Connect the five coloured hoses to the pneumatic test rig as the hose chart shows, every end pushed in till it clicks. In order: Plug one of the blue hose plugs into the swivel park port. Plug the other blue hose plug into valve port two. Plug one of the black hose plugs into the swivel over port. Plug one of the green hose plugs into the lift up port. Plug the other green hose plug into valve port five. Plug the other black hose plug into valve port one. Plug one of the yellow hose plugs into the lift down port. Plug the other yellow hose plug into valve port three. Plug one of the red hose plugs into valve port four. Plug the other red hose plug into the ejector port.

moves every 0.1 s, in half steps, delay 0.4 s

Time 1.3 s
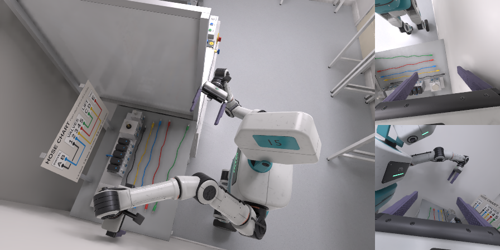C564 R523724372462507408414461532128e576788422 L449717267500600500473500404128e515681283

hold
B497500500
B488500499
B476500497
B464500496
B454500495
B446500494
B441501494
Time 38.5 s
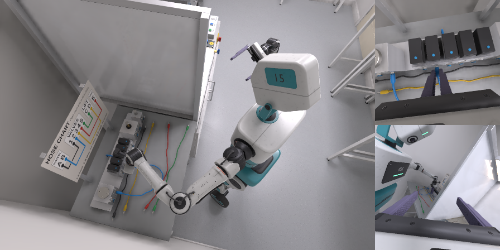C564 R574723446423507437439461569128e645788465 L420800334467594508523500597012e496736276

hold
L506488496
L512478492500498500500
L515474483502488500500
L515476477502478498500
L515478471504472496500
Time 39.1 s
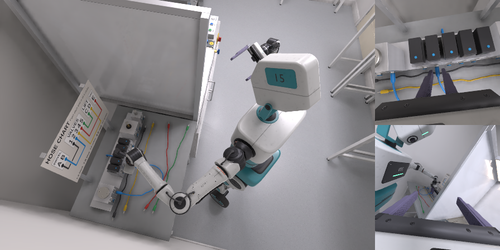C564 R574723446423507437439461569128e645788465 L420800334468594508523500597028e496736276

L515478465504468496500
L514480457504466498500
L512484454506466498500
L510486450506466498500
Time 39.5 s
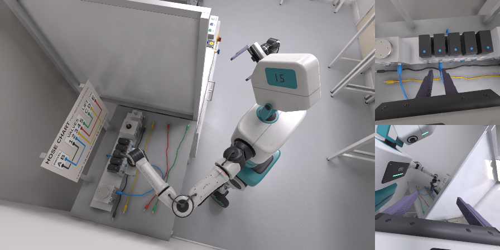C564 R574723446423507437439461569128e645788465 L423794330468594505512498599028e498734273

L506488446504466498500
L502492444504466498500e515498483
L500494442506464498500
L496496442506464498500
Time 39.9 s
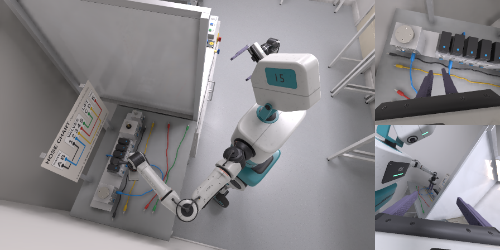C564 R574723446423507437439461569128e645788465 L426790320469595501486494599028e502731269

L492498442504466500500
L490502442504466500500
L486504442504466500500
L482506445504466500500
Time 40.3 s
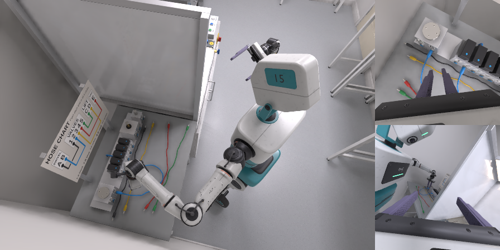C564 R574723446423507437439461569128e645788466 L426788307470595497459490591028e506730265

L480508449506466502500
L478512451506466502500
L476512453504466502500
L474514459502466504500
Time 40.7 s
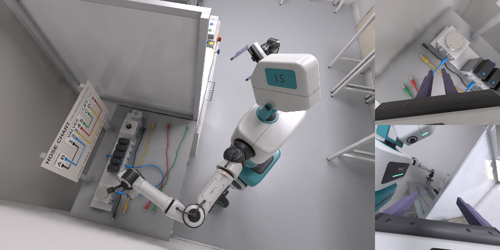C564 R574723446423507437440461569128e645788466 L424789295472596493437488577028e508728263

L473516461502466504500
L473520465504466504500
L473522471504466504500
L475522477502470504500
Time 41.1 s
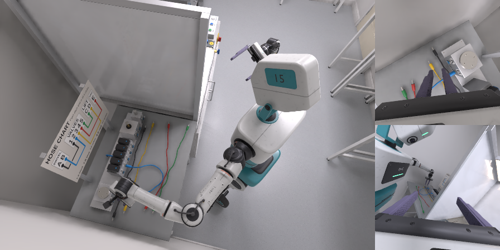C564 R574723446423507437440461569128e645788466 L418791284474596490419484557028e507729264

L479520483502474504500
L484518489502482502500
L488514492500492502500
L494508498
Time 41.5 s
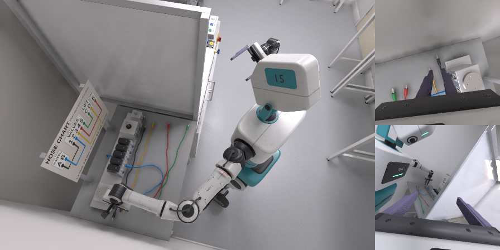C564 R574723446423507437440461569128e645788466 L412796277475596486408480533028e503731268

L500502498500498500500
L500500500
hold
hold
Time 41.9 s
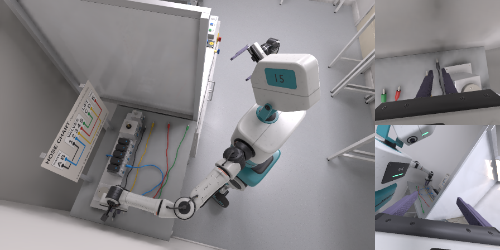C564 R574723446423507437439461569128e645788466 L409799275475595484405479523028e500733271

hold
L496502490500502500489
L493506482
L491516482
L489524486
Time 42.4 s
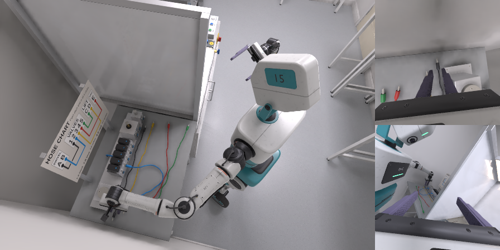C564 R574723446423507437439461569128e645788466 L409800275475596484405479522028e500733271

L490528492
L492526498
L496524500
L496520500
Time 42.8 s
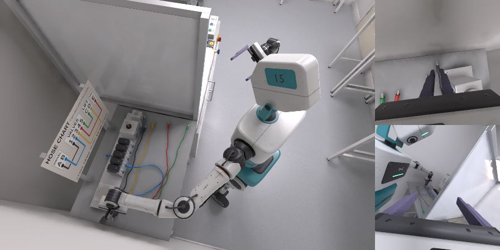C564 R574723446423507437440461569128e645788466 L408801272475596484405479523017e499734272

L496516500
L498510502
L498504502
L500502500
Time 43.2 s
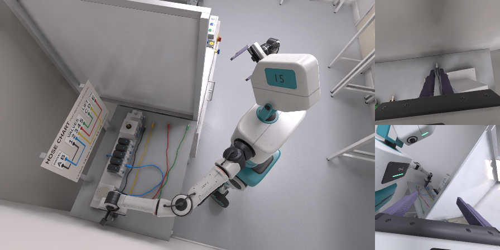C564 R574723446423507437439461569128e645788466 L406807271475596484405479523017e497736274

hold
L500500500500500500483
hold
hold
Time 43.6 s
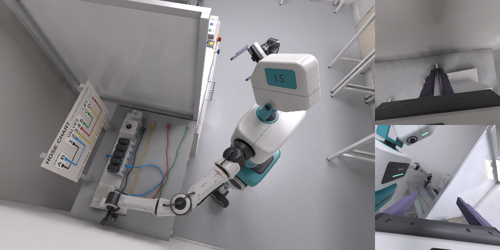C564 R574723446423507437439461569128e645788466 L406810271475596484405479523017e497736275

hold
hold
hold
hold
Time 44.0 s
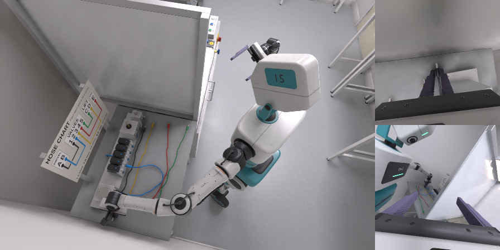C564 R574723446423507437439461569128e645788466 L405810271475596484405479523014e497737275

hold
L502488500
L504478500500504500500
L506472500500514498500
L510470502500524496500
L512470504498530496500
L514472505498534496500
